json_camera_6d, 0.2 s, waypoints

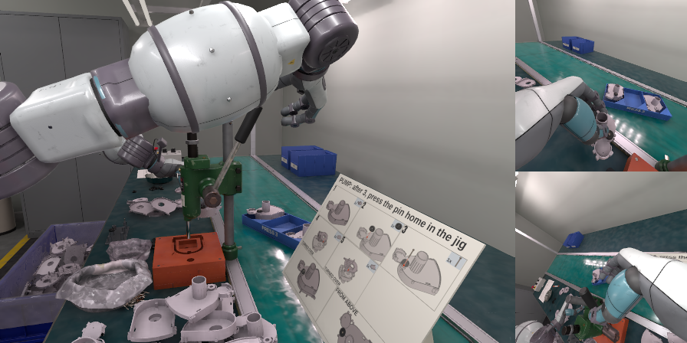R 31 -136 700, -64 26 72, 76 23 60, 72, tips 21 11 153, 30 104 155, 6 104 154. L -176 85 1083, 56 82 -7, -42 21 -88, 19, tips 21 -38 152, 34 -77 155, 8 -78 154. Base. Camera 1231, 1 -97 -23
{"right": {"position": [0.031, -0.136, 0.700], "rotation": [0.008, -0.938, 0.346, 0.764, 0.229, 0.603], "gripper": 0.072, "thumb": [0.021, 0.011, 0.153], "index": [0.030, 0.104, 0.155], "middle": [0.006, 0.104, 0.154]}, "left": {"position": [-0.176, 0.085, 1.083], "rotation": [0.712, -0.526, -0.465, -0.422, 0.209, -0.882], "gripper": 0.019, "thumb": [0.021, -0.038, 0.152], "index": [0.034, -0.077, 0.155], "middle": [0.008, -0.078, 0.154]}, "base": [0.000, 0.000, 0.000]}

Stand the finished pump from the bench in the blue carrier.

{"right": {"position": [0.031, -0.136, 0.701], "rotation": [0.007, -0.937, 0.348, 0.764, 0.230, 0.603], "gripper": 0.073, "thumb": [0.021, 0.011, 0.153], "index": [0.030, 0.104, 0.155], "middle": [0.006, 0.104, 0.154]}, "left": {"position": [-0.124, 0.065, 1.090], "rotation": [0.636, -0.506, -0.583, -0.580, 0.185, -0.793], "gripper": 0.005, "thumb": [0.024, -0.059, 0.146], "index": [0.033, -0.068, 0.151], "middle": [0.008, -0.068, 0.150]}, "base": [0.000, 0.000, -0.001]}
